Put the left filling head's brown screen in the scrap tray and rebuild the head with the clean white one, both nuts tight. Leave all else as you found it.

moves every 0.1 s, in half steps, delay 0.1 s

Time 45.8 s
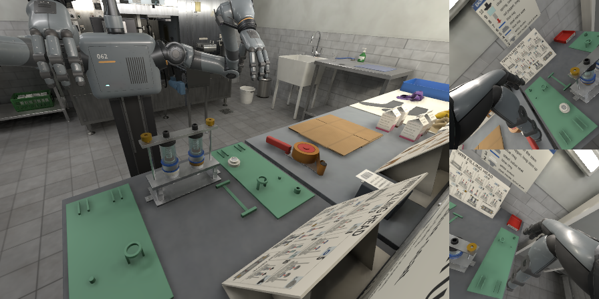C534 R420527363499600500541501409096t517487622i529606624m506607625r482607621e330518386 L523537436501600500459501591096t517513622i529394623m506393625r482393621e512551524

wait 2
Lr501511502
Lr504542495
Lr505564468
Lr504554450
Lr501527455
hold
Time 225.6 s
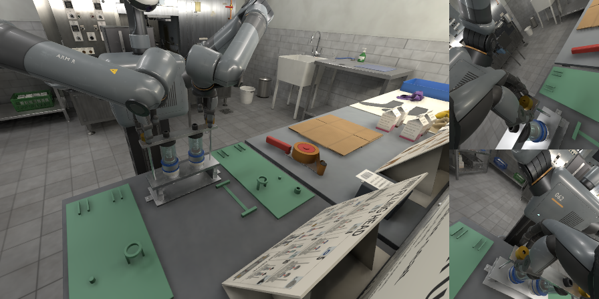C534 R447570373495600499439497580036t517521623i526573625m506573624r487540566e382505350 L491569402500600500518500402036t517479623i526427625m506427624r487460566e527494448

R500500502498382500500e558480514 L502500502498382500500e542522574
R500500502496382499500e542448538 L500500502498382500500e547532591
R500500502496382499500e525424557 L499500504498384500500e541540603
R498498502496382501500e501436551 L499500504498382500500e533546615
R496498499498382500500 L499500504498382500500
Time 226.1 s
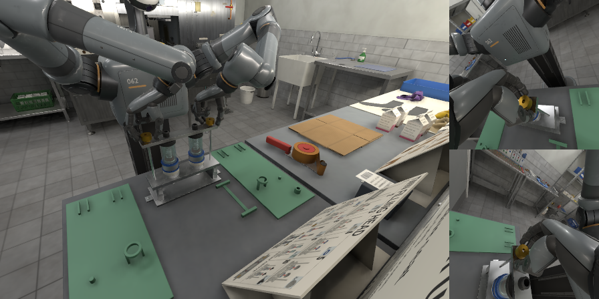C534 R447570374499600495402498482036t517521623i526573625m506573624r487540566e396495357 L491569402501600501596499471036t517479623i526427625m506427624r487460566e537501468

R496498497498382500500e457482511 L498500502498382500500e510550619
R496500497498384500500 L496498499498384500500
R498498500498390500500t500502500i500497500m500498500e423500501 L498498500498390500500t500498500i500502500m500501500
R500498500500410502500t500507500i499492500m500493500 L498498500500410500500t500492500i499508500m500507500
R498498500500436502500t500511500i499488499m500489500 L498498500500434502500t500488500i499511500m500511500
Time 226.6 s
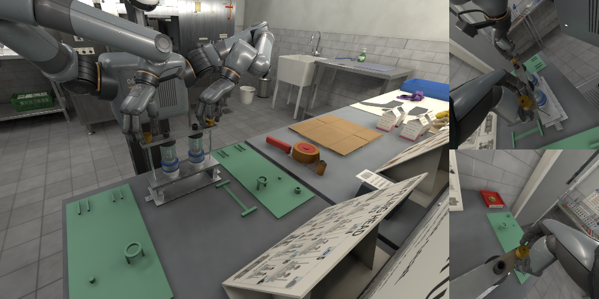C534 R447570374505600496467498405034t517521623i526572625m506572624r487540566e383490361 L491569403501600500572500569034t517479624i526428625m506427624r487460566e539512497

R500502498500466500500t500501500i500499500m500501500 L500500498500466502500t500495500i500505500m500505500
R502502498500490500500t500502499i500498499m500501499r500500499 L502500498t500497499i500501499m500499499
R502502502500518500500t501506498i500497499m500501499r500500497 L504500501500518500500t501491497i500501498m500500498r500500497
R502502502500544500500t501508498i500496499m500498499e548484504 L502502500500544500500t502487496i500504498m500502498
R502502500502576500500t501502500i500498499m500499500r500500497 L502502500500576500500t501489497
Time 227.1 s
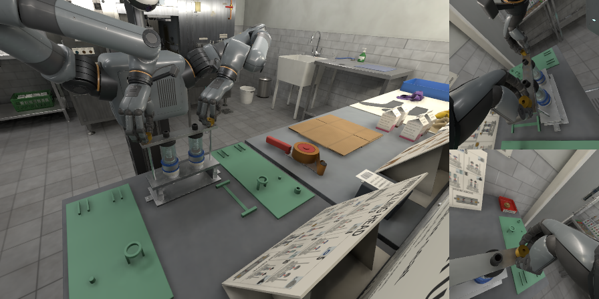C534 R447570374505600496479498402025t517528623i525569625m506569624r487540565e376492360 L491569403500600500563500578024t517473623i525432624m506432623r487460565e538515502

R502500500502604498500t501502500i500495499m500498500r500500497e584490505 L500500500500602500500t501489497i499507499m500505499r500500497
R500502498500616500500t501504500i499494499m500497500 L498500498500616500500r500500497
R498500500500618500500t501506499i499493499r500500497e553510497 L498500498500618500500
R498500502500616498500t501507498m500497499r500500497 L496500497500618500500r500500497
R498500502500616498500t501509498m500497499e512518488 L496500499500618500500t500490498
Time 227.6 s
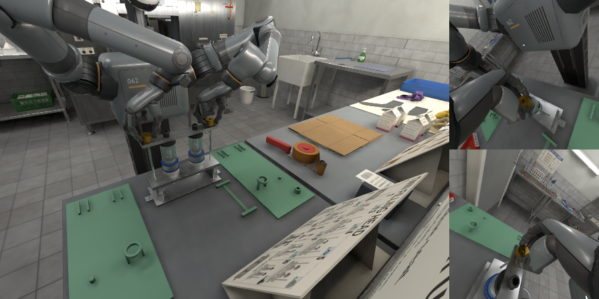C534 R447570373500600494407498463024t517528623i525568625m506567624r487540561e395491360 L491569402500600500600500491023t517472623i525433625m506433624r487460561e541508481

R498500500502618500500t501510497i499493498r500501497 L496500499500618500500
R498500502502618498500m500497499e476516484 L496500501500620500500m500503499r500499498e477488399
R496500501500618498500t501512497i499492498m500496499 L496500501500620498500
R496500501500618498500r500501499 L496500501498618498500e466482427
R496500501500616498500 L498500502498618500500t500488497r500499499
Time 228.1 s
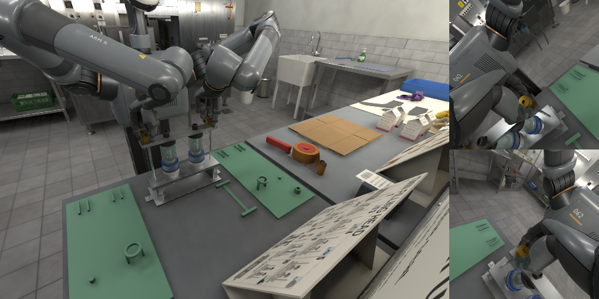C534 R447570373494600497425498566022t516527623i525566624m506565623r487541557e392495356 L491569402499600500537501407023t517473623i525433625m506434623r487459558e537505453

R495500503500618498500 L497500504498618498500e467480458
R496500501500618498500e393524497 L498500502498618498500e455454478
R496500501500618498500e382540502 L498500502498618498500e447434499
R496500501500618498500 L497500504498620498500e464448518
R496500501500616498500t503510498i500495499m500498499e377546529 L499500504500618500500t500491498i500505499r500499499
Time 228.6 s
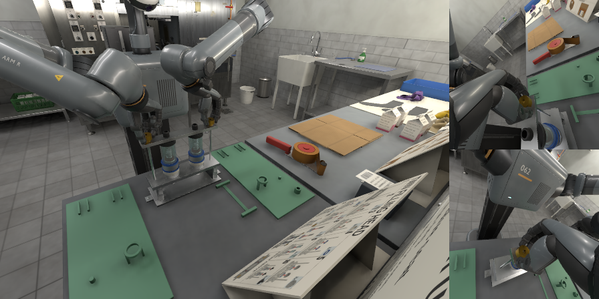C534 R447570373494600504526498597022t515527623i525566624m506566624r487542557e367502355 L491569402499600500434500425023t517472623i525433625m506433624r487458557e526495445

R498500502498616498500t502503500i500498500m500499500 L501500504500618500500t500497500i500502500m500501500r500499500
R496500501498616498500t501499500i500501500m500499500e394552548 L502500502498616500500t500501500i500500499m500499500r500501500e522494563
R498500502498594498500t500498500m500501500 L500500502496596499500t500501500i500499500r500501501
R500500500498568498500t500497500i500501500 L500500502498570500500t500502500i500498500m500498500
R500502498498536500500t500497500i500502500m500501499 L502500498498538500500t500503500i500499500m500497500
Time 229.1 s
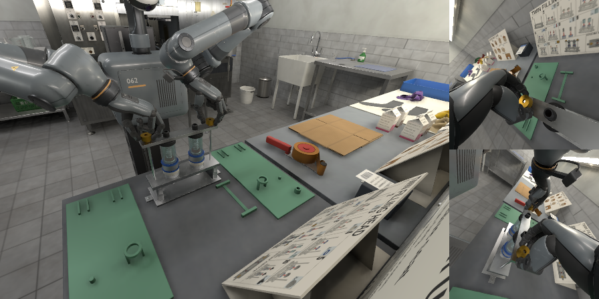C534 R446570373500600507594498533026t515526623i525567625m506568624r487542557e339513366 L490569403500600501401500512026t518474623i526430625m506432624r487458557e529492457

R498502498500512500500t500496500i500504500m500503500 Lt500504500i500498500m500496500
R498500498 Lt500504500i500497500m500498500r500500501
Ri500503500m500503500r500499502 Lm500498500r500501504
Rt501498500i500502500m500502500r500499505 L500500500t499502500m500499501r500502506
Rr500499505 Lr500502506
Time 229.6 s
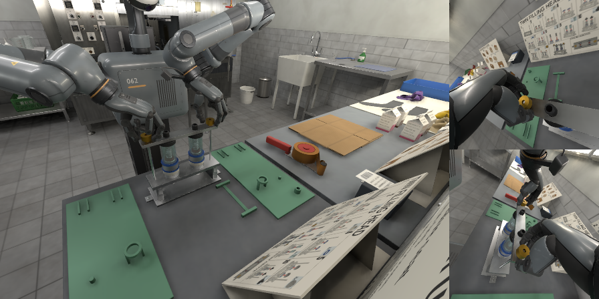C534 R446570373501600507597497523033t515522623i526572625m506571624r487542558e337515368 L491569402500600500403500523034t517478623i526427625m506428624r487459560e531493461

Rm500501501r500499506 Lm500499501r500500505
Rr500499505 Lr500500504
R500500500500490500500r500499504 L500500500500490500500
R500500500500470500500r500500503 L500500502500470500500
R500500500500440502500 L500500500500442500500e477490455
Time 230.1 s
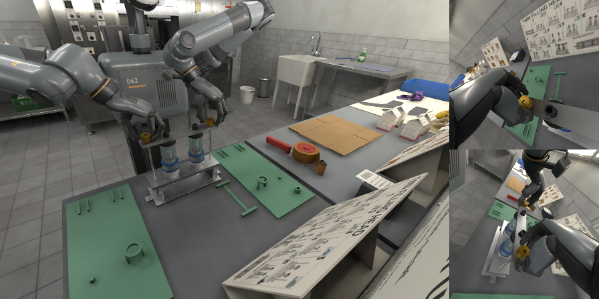C534 R446570373501600506596498529036t516521623i526573625m506573625r487540565e337515367 L491569402500600500401500517035t517479623i526427625m506427625r487460566e530493460

R500502500500410502500 L500500498500410500500
R502502498500390500500 L501500496500390500500e476500439
R504500499500382500500 L502502498500382500500
R506500503500380500500e615474455 L504500501500382500500e495512469
R505500505500382500500 L504500503500382500500
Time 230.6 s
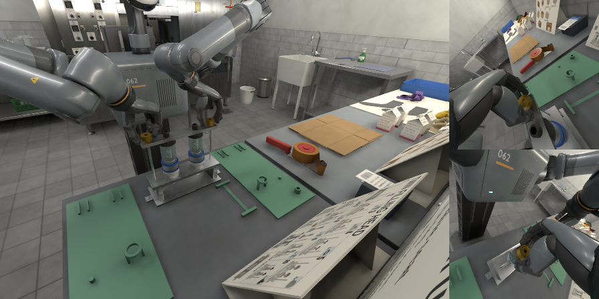C534 R446570373495600504535498593036t516521623i526573625m506573625r487540567e356508356 L490569402500600500426500432035t517479623i526427625m506427625r487460567e525493447

R503498505500382502500 L501500504500382500500
R502500502498382502500e606488488 L502500502500384500500e521514520
R500500502498382500500 L502500500500384500500
R498500502498382502500 L500500500498384500500
R500500502498382502500e567484512 L500500502498382500500e533510567
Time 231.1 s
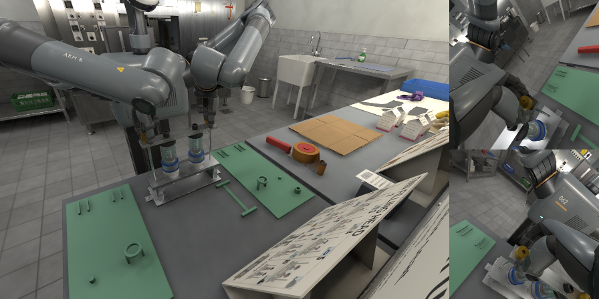C534 R447570373495600499433497574036t516521623i526573625m506573625r487540567e384505350 L491569402500600500526500404035t517479623i526427625m506427625r487460567e529497449

R500500502496382499500e552466525 L502498502500382500500
R500498502496382499500e534438547 L500498502498382500500e534522595
R498498502496382499500e516426558 L497500504498382500500
R498498502498382500500e492446543 L499500504498382500500e526544616
R498500500498382500500 L499498504498382500500
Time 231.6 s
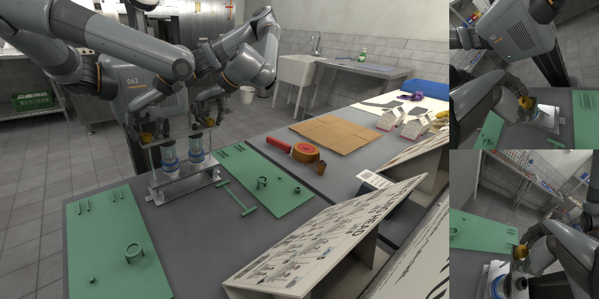C534 R447570374500600494404498473036t516521623i526573625m506573625r487540567e396494358 L491569402501600501598500480035t517479623i526427625m506427625r487460567e538501470

R498500498498384500500e452488506 L498498500498384500500e504550616
R496498497498386502500 L496498499498386500500
R496498499500396502500 L498498502498396500500t500496500i500505500m500505500
R498500500500420500500e425510497 L498498500498420500500t500490500i499511500m500511500
R500500498498448500500 L498498498500448502500t500498500i500502500m500501500
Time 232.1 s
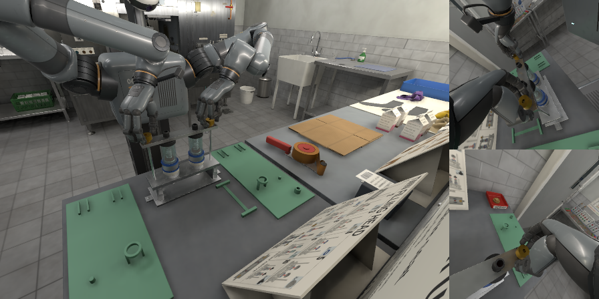C534 R447570374505600497473498404036t516521623i526573625m506573625r487540567e382491360 L491569403501600500568500573032t517477623i526429625m506429625r487460567e539513499

R500500498500476500500 L500500498502474502500t501494499i500503499m500502499r500500498
R502500500500502500500 L502502500500500500500t501490497i500503498m500503497r500500497
R502500500500528500500 L502502500500528500500t501487497i500506498m500506498
R500500500502556500500 L500500500502556500500r500500497
R500502500502588500500e578488506 L500500500502588500500i500506499r500500497
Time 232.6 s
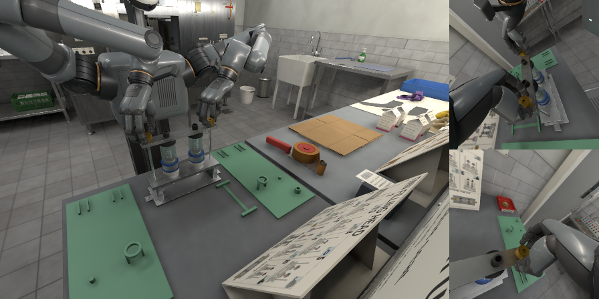C534 R447570374505600496475498403036t516521623i526573625m506573625r487540567e377491360 L491569403500600500566500575022t517472623i525433624m506434624r487460564e538514501

R502502498500610500500 L500500498500610500500i499507499m500505499
R502500498500618500500 L498500500500618502500r500500497
R500500500500616500500e545512496 L498502500500618502500r500500497
R498500500500618500500 L498502500500618500500
R498500500500618498500e504516487 L498500500498618500500t501489497m500505498r500499498
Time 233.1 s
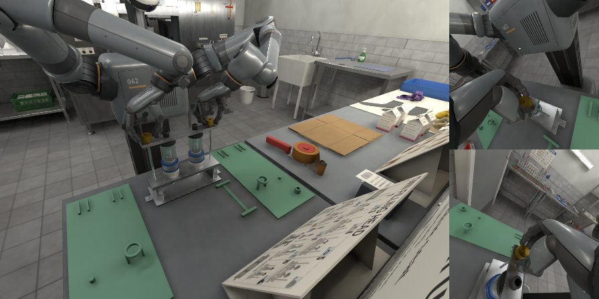C534 R447570374499600494404497471036t516521623i526573625m506573625r487540567e395492360 L491569402500600500598500482022t517472623i525433625m506434624r487460559e541508478

R498500500500616498500 L498500500500618500500
R498500500500616498500e467514482 L498500502500618498500e472480404
R496500497502616498500 L498500502498618498500r500499499
R496500497500618498500e433512488 L498500502498618498500e467482433
R498500500500618498500 L498500502500618498500
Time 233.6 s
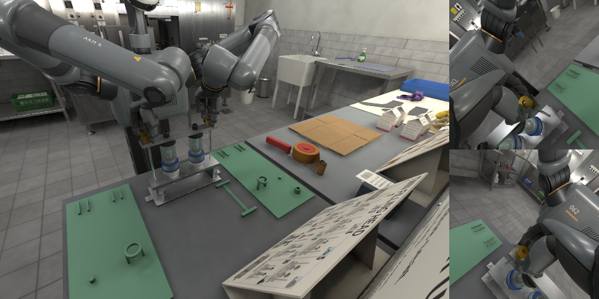C534 R447570373494600498431497573036t516521623i526573625m506573625r487540567e391496356 L491569402499600500529500404022t517473623i525434625m506435624r487459558e536504452

R498498502500616498500 L498500502500618498500r500499499e461468465
R496498499500618498500e386530500 L498500502498618500500e449440489
R496500501499618496500e375546505 L500500502498618500500e454438510
R496500501499618496500e371552518 L500500502498620500500
R496500501498618498500 L500500502498620500500t500493498i500504499m500502499
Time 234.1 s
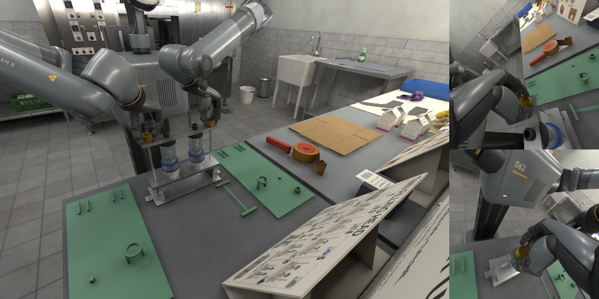C534 R447570373494600504534498594036t516521623i526573625m506573625r487540567e364502356 L491569402499600501428500431022t517472623i525433625m506435624r486457557e525494445

R500498502498618498500e387552545 L502500502498618500500t500499500i500501500m500501500e513490555
R500498502500608498500 L502500502496608499500t500501500i500499500m500499500
R498498502500582498500 L500500500496584499500t500502500
R502498500500554498500 L500500498498556500500t499502500i500499500m500498500
R502500498500526498500 L503500496500526500500t499503500i500499500m500497500
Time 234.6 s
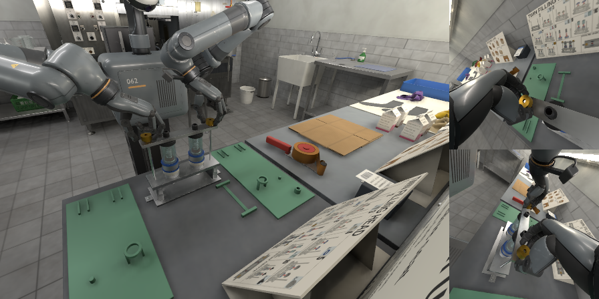C534 R446570373500600506595498530036t516521623i526573625m506573625r487540567e339514366 L491569403500600500401500516025t518474623i526431625m506433624r486457557e529493458

Lt499504500i500496499m500494500r500501503
Lt500504500r500502506
L500500500498500500500i500497500r500502508
Lr500501506
Lr500500504
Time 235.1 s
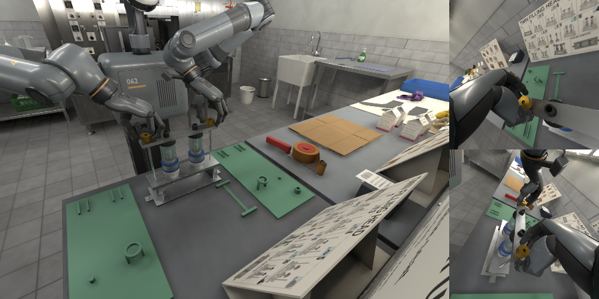C534 R446570373501600506597497523036t516521623i526573625m506573625r487540567e336515368 L491569402501600500403500523035t517479623i526427624m506427624r487460563e531493461

L500500500r500500502
R500500500500498500500 Lr500500502
R500500500500482502500 L498500500500482500500
R500500500500460502500 L500500502500460500500e483488469
R500500500500428502500 L502502500500428500500
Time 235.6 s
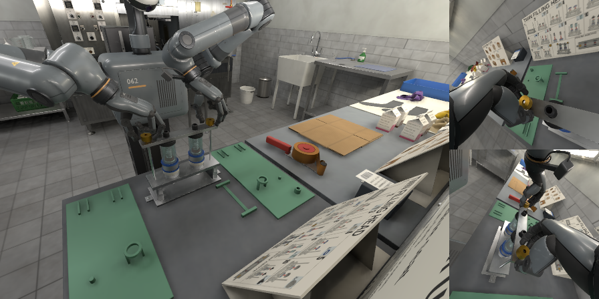C534 R446570373500600506595498532036t516521623i526573625m506573625r487540567e337515367 L491569402500600500401500514036t517479623i526427625m506427624r487460567e530493459

R502500498500400500500 L500500498500400500500e474494439
R504502499502386500500 L501500496500388500500
R504502501502384500500 L502500498500384500500e489510459
R505500505500384500500 L504502503500384500500
R503498505498382500500e613480471 L504500503500382500500
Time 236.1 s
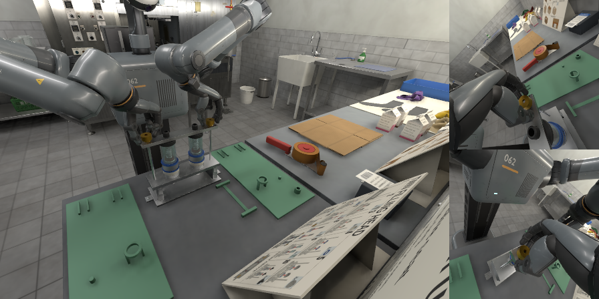C534 R446570373495600504528497596036t516521623i526573625m506573625r487540567e358508355 L491569402500600500432500427036t517479623i526427625m506427624r487460567e525493446

R501498504498382502500 L502500502500382500500
R502500502498382502500 L502500500498384500500e522512524
R500502502498384502500 L502500500500384500500
R500500502498384502500e576486507 L500498502500384500500
R500500502498384502500 L499500504500384500500
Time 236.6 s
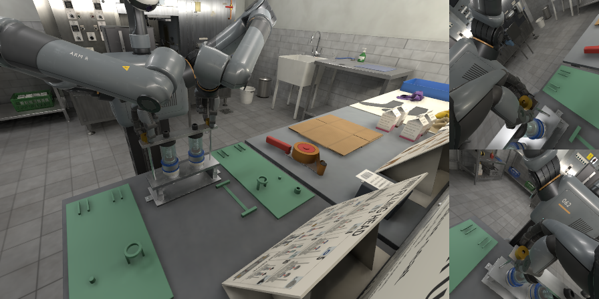C534 R447570374495600498428497569036t516521623i526573625m506573625r487540567e386505350 L491569402500600500534500406036t517479623i526427625m506427624r487460567e530497449

R500498502498384500500e547456533 L500500502498384500500
R500500502498382500500e529426556 L500500502498384500500e531524599
R498498502496384499500t500501501i500498500m500498500e509432554 L499498504498386500500t500499501i500502500m500501501
R498498500498406500500t500506501i499493500m500492500 L499498504498404500500t500494501i499508500m500506501e518532596
R498498498498432500500t501511501i499489500m500489500 L498498502498432500500t500489500i499512499m500511500
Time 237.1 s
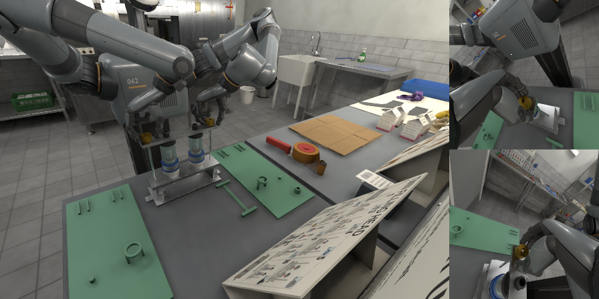C534 R447570374500600494405498470034t516521623i526572625m506572625r487540567e396493359 L492569403500600501599500484035t517479624i526428625m506427625r487460567e538502472

R499502496500462500500t501502500i500499500m500499500 L496500497498462500500t500497499i500502499m500502499
R501502496t501503499i500498499m500501499r500500498 L499502496500488502500t500494498i500502499m500503498r500500498
R502502498500516500500t501507497i500497498m500501498r500500497 L502502498500516502500t501489497i500503499m500502498r500500497e507508483
R502500498498540500500m500498498 L500500500500542500500t501487497i500506499m500505499
R500500498500572500500t500502499i500498499m500500499r500500497e513506496 L498500500500572500500r500500497
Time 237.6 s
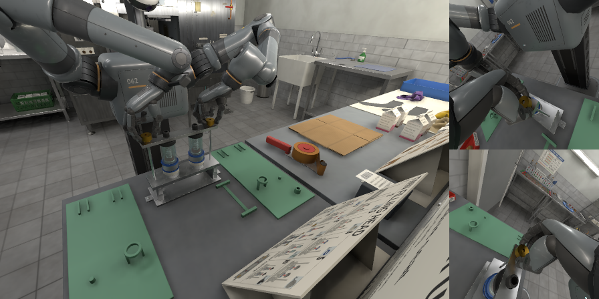C534 R447570374500600494410498456024t517528623i526569625m506567624r487540565e395491360 L491569403500600500600500499023t518473623i525434624m506433624r487460565e540506481

R498500498500600498500t501505499i499493499m500496500r500500497 L498500498500600500500i499506499m500505499r500500497
R498500500500614498500t501507499m500496500e492514486 L498500498500614500500t500489497m500505498
R498500500500618498500t502509498m500495499r500500497 L496500499500618500500r500500497
R498500500502616498500t502511498i500494499 L496500501500618500500e466478415
R496500499502616498500t502512497r500500497 L496500501500618498500
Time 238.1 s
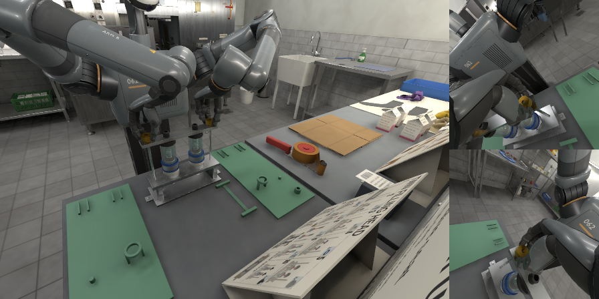C534 R447570373495600496412498548023t516527623i525567625m506564624r487540561e394495357 L491569402499600500557500418022t518473623i525434625m506434624r487460561e538504458

R496500499500616500500t502513497i499493498m500496499r500501497e428510492 L496500501500618498500m500504499r500499497e465480443
R496500501500616500500 L498500502500618500500
R496500501500616498500e395526498 L497500504498618500500e466470476
R494500501500618498500r500501499e380542501 L497500504498618500500e458452497
R494500501500618498500 L497500504500618498500r500499499
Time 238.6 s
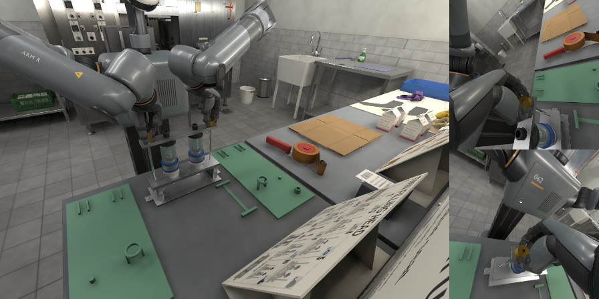C534 R447570373494600502502498600022t516527623i525567624m506564624r487541557e374499355 L491569402499600500454499411022t518473623i525434625m506434624r487459557e529498445

R493500503498616498500t503511498i500495499r500501499e377548529 L497500504500618498500t500490498e491476527
R495500503498616500500t502504499i500498499m500498499 L499500504500618500500t500496499i500502499m500501499
R493500503500616500500t500499500i500501500m500499500r500499501 L499500504498618500500t500501500i500499500m500499500r500501501e522494563
R495500503500596498500t500498500m500501500r500499501e419544543 L499500504498598500500i500499500
R497500504498568498500t500497500i500501500 L499500504498570500500t499502500i500498500m500498500
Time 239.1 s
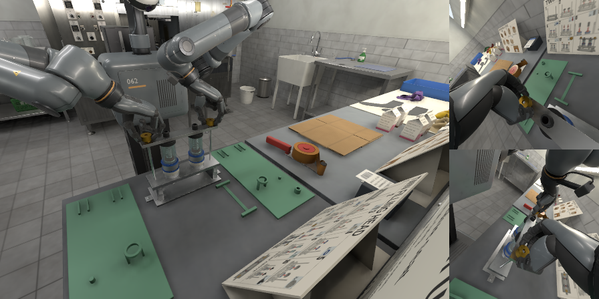C534 R447570373499600507589498546025t515526623i525568624m506566624r487542557e344510364 L491569402500600500400500498024t519474623i525433625m506434624r487458557e527492453

R498502500498538500500t501498500i500502500m500501499 L500500498500540500500t499502500i500499500m500497500
Rt501496500i500505500m500503499 Lt499504500i500497500m500495500
Ri500504500m500505499r500499504
Rm500505500r500499505 L500500500i500496500r500501503
Rm500503501r500498506 Li500498500m500498501r500501505
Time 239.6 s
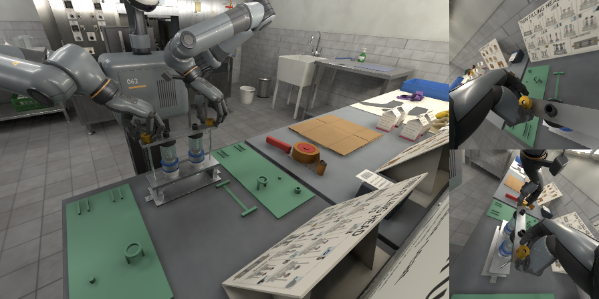C534 R446570373500600507597498524033t516522623i526572624m506571624r487541559e337515368 L491569402500600500403500523032t518478623i526429625m506429624r487459558e531494461

Rt501499500r500500506 Lt499501500r500501506
Lr500500506
hold
R500500500500494500500 L500500500500492500500t500501500r500500503
R500500500500474500500r500500501 L500500500500474500500
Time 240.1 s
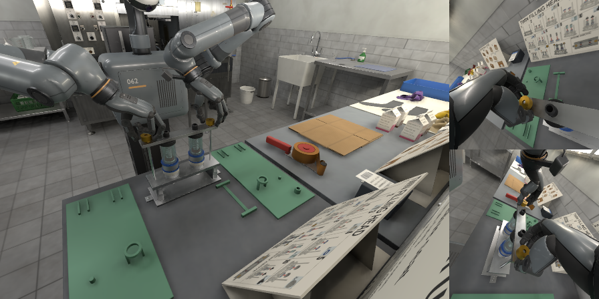C534 R446570373500600506597498524036t517521623i526573624m506573625r487541566e337515368 L491569402500600500402500522035t517479623i526427625m506427625r487460566e531494461

R500500500500448500500 L500500500500450500500e481488458
R502502500500420500500 L500500498500422500500
R502502500500402500500 L500500498500400500500
R504500501500394500500 L502502498500394500500e482506450
R504500501500392500500 L502502500500394500500
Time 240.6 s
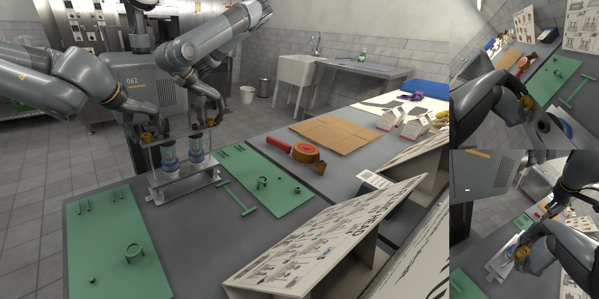C534 R446570373497600505562498578036t517521623i526573624m506573625r487540567e348510360 L491569402500600500409500458035t517479623i526427625m506427625r487460567e526492450

R503500505500392502500 L502500502500392500500e500512480
R503500505500392502500 L502500502500392500500
R502500502498392500500e602486483 L502500500500394498500
R500500500498392500500 L502500500500394500500
R500498502498394502500 L500500502498394500500e524510535
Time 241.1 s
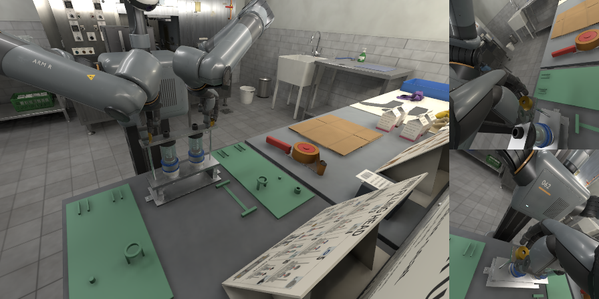C534 R447570373494600500467498594036t517521623i526573624m506573625r487540567e375506350 L491570402500600500487500401035t517479623i526427625m506427625r487460567e527496445

R500498502498394502500 L500500502498392500500
R500500502498392500500e563484511 L500498502500392500500
R500500502498392500500e549476519 L502498502500394500500
R500500502498392502500e536450537 L500500502498394500500
R498500502498402502500t500504500i500496500m500495500e522436550 L500500502498402500500t500496500i500505500m500505500e527526588
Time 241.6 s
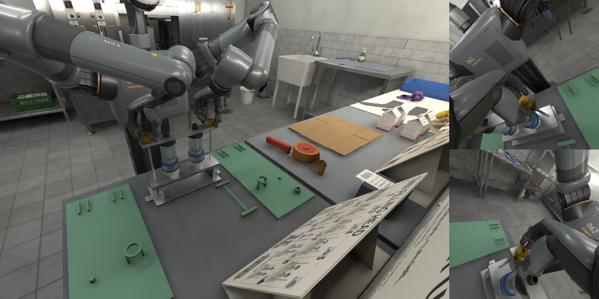C534 R447570374497600496403498522036t517521623i526573624m506573625r487540567e394502352 L491570402501600500577500436035t517479623i526427625m506427625r487460567e534499459

R498498502498424500500e506444546 L500498502500424500500
R498498502498450500500i500496500m500495500e498460532 L498500502500450502500i499506500m500505500
R498500498500478500500t500503500i500501500m500495500 Lt500497501i499506500m500505500
Rt500503500i500501500m500495500 L498500498500494500500t500497501i499506500m500505500
R500502498500500500500m500495500 L500500498t500502500i499506500m500505500
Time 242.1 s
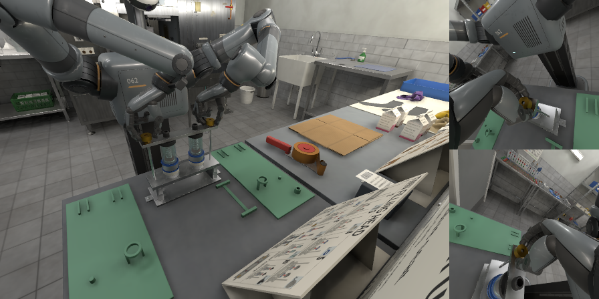C534 R447570374499600494404498473027t517525623i526570625m506566625r487540567e396491361 L491569403500600500598500481025t517476624i525434625m506434625r487460567e539503474

R500500500t500499500m500495500 Lt500497499i500502499m500501499
Rt500504499i500497500m500498499r500500499 L502500500498502500500t501489497i500506498m500504498r500500499
Rt501511497i500494499m500495497r500500497 L502502498t501480495i499509497m500507497r500500497
Rt501514497i499494499 Lt502478494i499512496m500510496
R500500500500508500500t501511498r500500497 L500500498500508500500r500500497
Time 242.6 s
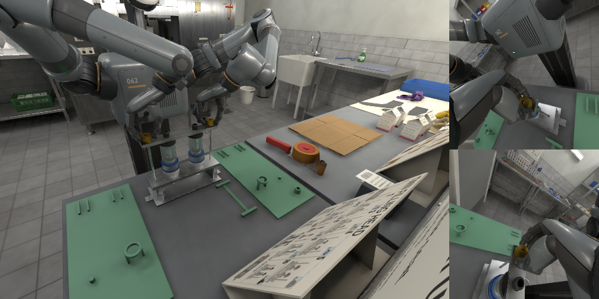C534 R447570374499600494404498473023t517527623i525568624m506564624r487541565e396491361 L491570403500600500598500481021t517473623i525435625m506435624r487460565e539503474

R498500500500526500500t501512497i500495499m500494498r500500497 L500500498500526500500m500510496r500500497
R498500498500550500500r500500497e501504496 L500500500500550500500t501485496i499510497m500508497r500500497
R500500498502580500500t502515496i499493498m500492497r500500497 L500500500500580500500t501484496r500500497
R498500500500600498500t503517495i499493498r500500497 L500500500500600500500t501482495i499512497m500509497r500500497
R498500498500608498500t503519495i499492498m500491497 L498500500500606498500t501480494i499513496m500510496e474488416
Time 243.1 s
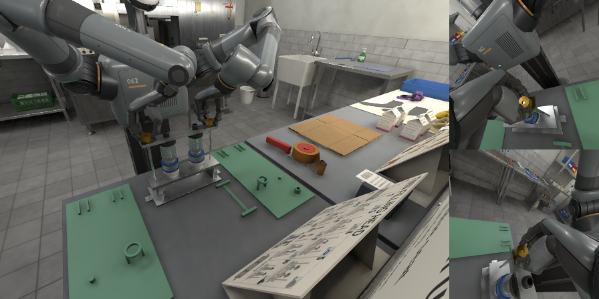C534 R447570374497600495402498518022t516527623i525567624m506563624r487541561e397492360 L491570402499600500579500439021t518473623i525435625m506436624r487460560e537502465

R498500500500608500500t503520494i499492498r500501497 L498500500500608498500r500499498
R496500499502608500500t504520494m500490496 L500500502500608500500t498481494r500499498
R496500499502610498500 L500500502500610500500m500508497e472488452
R496500501500610498500 L500500502500610500500
R496498501500610500500t507521494r500501499e399528495 L500500502500608500500t494481494r500499499e475482479
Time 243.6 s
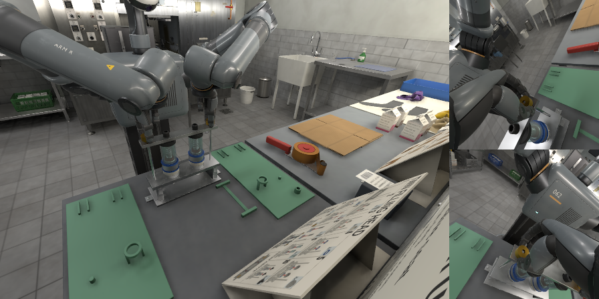C534 R447570373494600500462498593021t514527623i525566624m506563624r487542557e384497355 L491570402500600500491500400020t522473623i525434625m506438624r487459557e531499447

R496498501502610500500 L500500500500608500500e468466496
R494500501500610498500e385544510 L496500501500610500500e472462511
R491500503500610498500 L493500503500610500500t493481494i499510497m500509496r500499500
R491500503500610498500t506512497i500496499m500495498e386548535 L491500505500612500500t495489497i500505499m500506498
R491500505500610498500t502501500i500499500m500499500e395550543 L492498509500610500500t498499500i500499500m500502500r500501500e515492553
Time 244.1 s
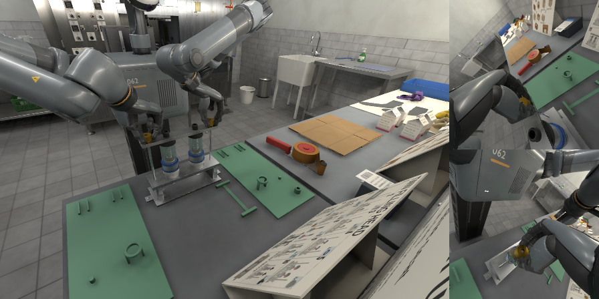C534 R448570373496600505558498581019t512529623i525567624m506562624r486542557e356505358 L492570401500600500412500453016t523470623i525440624m506435625r486458557e525493447

R491498507500602498500t500498500i500500499m500501500e413546544 L492498513500602500500t498503500i500497500m500499500r500501500e521498565
R493498507500578498500t500497500i500501500 L492498513500578500500t497504500i500496500e522504559
R499500504500552500500t500498500i500501500m500499499 L496500510500552502500t497503500i500498500m500498499e518508546
R502502500500524500500t500497500i500502500m500499499 L499502504500524502500t498503500i500499500
Rt502494500i500505500m500506499r500499503 Lt497507500i501494500m500493500r500501503
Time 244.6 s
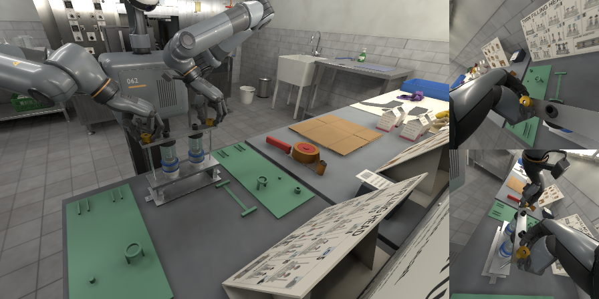C534 R447570374500600507597498524026t512525623i525569624m506566625r486542556e337514367 L491569402501600500403501522025t522475623i525433625m506433625r487458557e530493460

R498500498t504494500m500508499r500498506 Lt495507500i501493500m500494500r500501505
Rt504496501i500503501m500508500r500498508 Lt496505500i501493500r500500507
Rt503499501m500503501 Lt497500500i500498500r500501506
Rm500500501r500500504 Lr500500505
R498500500t501501500
